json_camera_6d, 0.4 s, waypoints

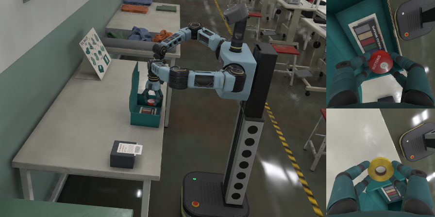R -41 -172 2151, -9 87 49, 87 31 -39, 44, tips 19 -30 131, 19 30 131, -19 27 130, -19 -27 131. L -64 -43 1927, -7 88 48, 91 25 -33, 38, tips 19 27 130, 19 -27 131, -19 -27 131, -19 27 131. Base. Camera 1807, 8 -87 -48
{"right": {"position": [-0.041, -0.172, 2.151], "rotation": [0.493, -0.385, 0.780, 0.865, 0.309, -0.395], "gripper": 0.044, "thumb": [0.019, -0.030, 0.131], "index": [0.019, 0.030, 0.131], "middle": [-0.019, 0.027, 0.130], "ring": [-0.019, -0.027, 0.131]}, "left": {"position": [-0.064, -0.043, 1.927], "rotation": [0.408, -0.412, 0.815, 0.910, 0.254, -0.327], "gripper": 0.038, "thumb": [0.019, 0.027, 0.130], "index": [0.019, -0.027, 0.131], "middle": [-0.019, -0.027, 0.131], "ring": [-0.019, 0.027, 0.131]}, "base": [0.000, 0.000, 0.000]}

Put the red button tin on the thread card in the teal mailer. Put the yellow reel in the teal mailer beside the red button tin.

{"right": {"position": [-0.037, -0.165, 2.137], "rotation": [0.413, -0.411, 0.813, 0.907, 0.270, -0.324], "gripper": 0.029, "thumb": [0.019, -0.016, 0.128], "index": [0.021, 0.009, 0.125], "middle": [-0.017, 0.012, 0.126], "ring": [-0.017, -0.012, 0.127]}, "left": {"position": [-0.074, -0.048, 1.938], "rotation": [0.415, -0.409, 0.813, 0.906, 0.267, -0.328], "gripper": 0.023, "thumb": [0.019, 0.015, 0.127], "index": [0.021, -0.008, 0.125], "middle": [-0.017, -0.007, 0.125], "ring": [-0.017, 0.008, 0.125]}, "base": [0.000, 0.000, 0.000]}
